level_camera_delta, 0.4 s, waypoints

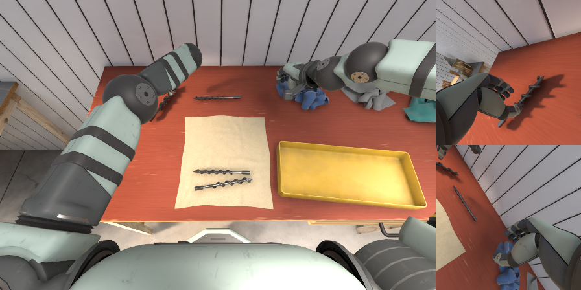R 200 484 452, -4 99 13, -26 -14 96, 42, tips 13 12 104, 18 67 105, 3 67 105, -10 67 102. L -191 591 535, 2 100 3, 87 -1 -49, 28, tips 13 -19 105, 18 -60 106, 4 -60 105, -10 -60 102. Base. Head 0 62. Camera 1513, 0 89 47, 100 0 0

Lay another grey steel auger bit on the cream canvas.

R500500500500500500500t500500500i500500500m500501500r500500500 L489510520501491499501t500500500i500500500m500500500r500500500 B500500500 E501499
